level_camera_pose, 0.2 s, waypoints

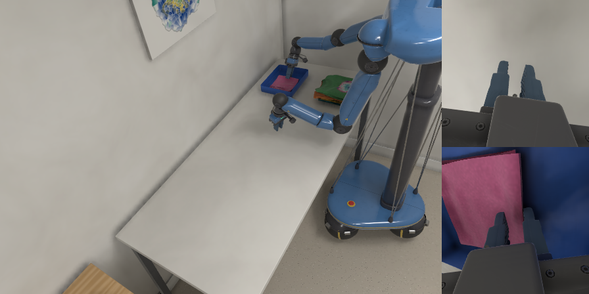R 256 1259 1965, -32 89 -32, 45 44 78, 22. L 120 1223 1422, -5 97 24, 83 -9 55, 20. Base. Camera 2086, -11 68 73, 99 16 0
R564815741468589468545544578022 L530806605495597524583491555020 B500500500

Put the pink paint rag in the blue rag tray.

R565814743
